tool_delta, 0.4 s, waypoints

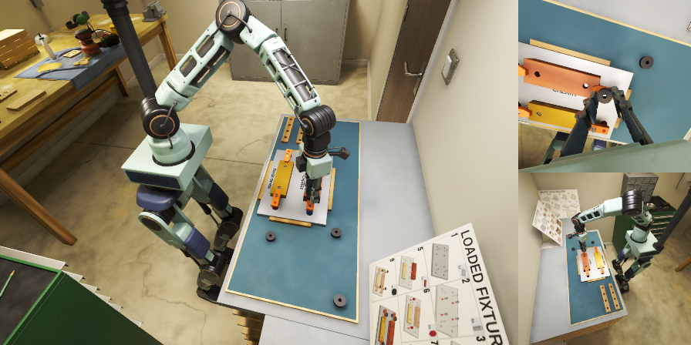R 113 692 564, 0 100 0, 27 0 -96, 30. Base. Camera 786, -6 72 69, 100 8 0

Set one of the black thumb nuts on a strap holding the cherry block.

R499503500500500439512 B500500500
